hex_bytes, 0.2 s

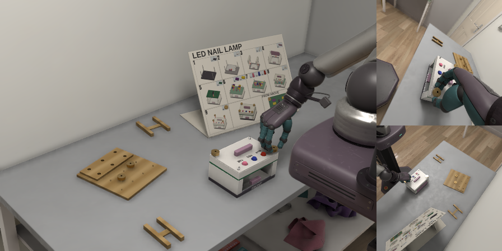R 284 780 1273, 0 100 1, -89 1 -46, 24, tips 15 26 124, 23 65 125, 7 64 125, -10 40 66, -22 39 60. Base. Camera 891, 2 49 87, 100 -3 0

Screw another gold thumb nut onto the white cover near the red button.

8078068088037FC8B1C408008008008007E18007F781B803800800800800800800800800800
